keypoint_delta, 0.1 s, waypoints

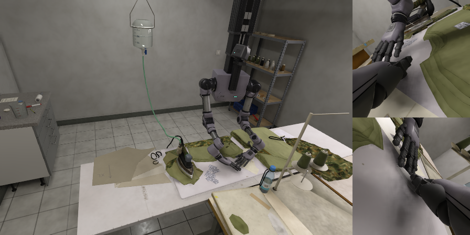R 491 1118 1139, 16 95 -27, 98 -18 -8, 25, tips 55 104 74, 29 134 106, 5 153 102, -20 144 97, -44 122 85. L 654 1133 1264, -24 97 -2, 77 20 61, 29, tips 56 -104 74, 30 -141 100, 5 -155 100, -20 -146 96, -44 -123 85. Base. Camera 1890, 4 50 87, 100 -7 0

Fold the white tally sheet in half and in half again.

R507520492502501504494503503t500500500i500503497m500500500r500500500l500500500 L497503499509500509502501503i500499497m500498495r500503503l500499499 B501500500
